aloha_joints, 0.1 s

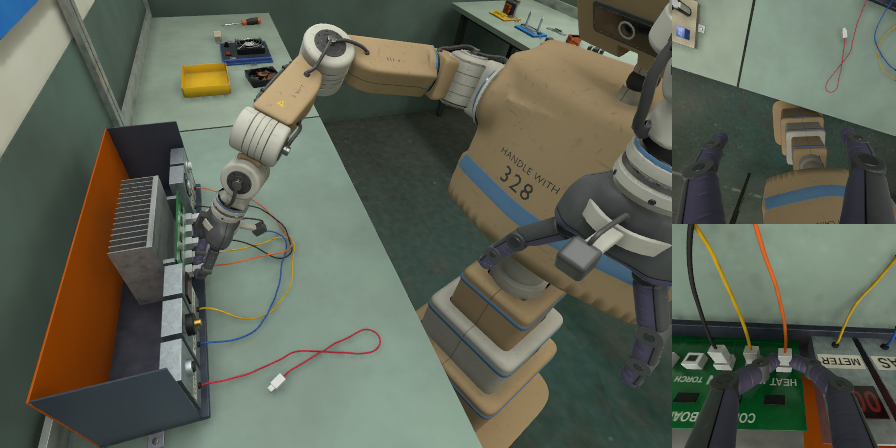R joints 107 27 -123 68 -55 -5 62, 616 -357 69, 48 -16 -86, 33 94 1, 9, tips 0 -12 145, 0 13 146. L joints 157 -9 -140 68 -70 80 -120, 389 126 353, 0 0 -100, 0 -100 0, 126, tips 0 75 146, 0 -74 147. Torso joints 425. Base. Camera 672 146 646, -43 -55 -71, -81 59 4
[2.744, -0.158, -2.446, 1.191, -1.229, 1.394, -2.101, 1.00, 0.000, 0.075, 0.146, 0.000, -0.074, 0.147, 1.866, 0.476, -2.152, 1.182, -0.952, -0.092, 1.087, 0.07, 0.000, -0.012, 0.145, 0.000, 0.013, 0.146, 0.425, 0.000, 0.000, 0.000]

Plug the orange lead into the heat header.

[2.739, -0.163, -2.456, 1.184, -1.223, 1.399, -2.102, 1.00, 0.000, 0.075, 0.146, 0.000, -0.074, 0.147, 1.853, 0.458, -2.157, 1.128, -0.935, -0.078, 1.067, 0.00, 0.000, 0.013, 0.131, 0.000, -0.024, 0.123, 0.425, 0.000, 0.000, 0.000]
